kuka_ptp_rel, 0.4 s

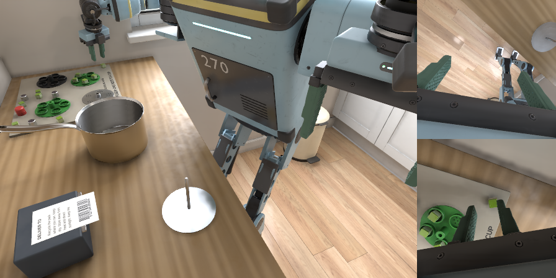R joints 122 132 -101 109 -109 83 -117, 132 -707 66, 2 -22 -98, -99 -10 0, 34. L joints 23 122 19 121 127 -88 36, 343 369 303, 0 0 -100, 0 -100 0, 110. Torso joints 442. Base. Camera 626 392 506, -57 -52 -64, -67 74 -1

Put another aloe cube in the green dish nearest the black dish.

R: PTP_REL {A1 0.10, A2 0.69, A3 0.30, A4 -0.44, A5 0.25, A6 0.74, A7 1.11}
L: PTP_REL {A1 0.17, A2 -0.04, A3 0.00, A4 0.02, A5 0.03, A6 -0.09, A7 0.01}
